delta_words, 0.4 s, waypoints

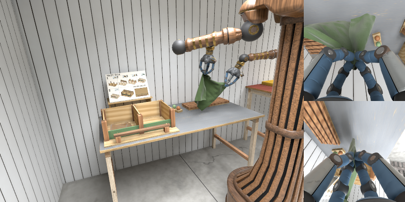R 712 385 1638, -49 87 8, -47 -19 -86, 1, tips 0 -10 181, 11 1 180, 3 10 184, -10 -3 184. L 494 250 1603, -8 97 23, -52 16 -84, 8, tips 0 14 173, 12 0 172, -1 -13 173, -13 1 173. Base. Camera 683, -2 30 96, 100 7 0

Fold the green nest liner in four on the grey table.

R right 24 up 37 away 37 tipaway 7 cw 1 tipright 10 close 1t500537472i452499460m497443455r557502455 L right 2 down 21 away 25 tipaway 4 ccw 2 tipleft 1 close 8t500481487i472500479m501529478r529498478 B500500500
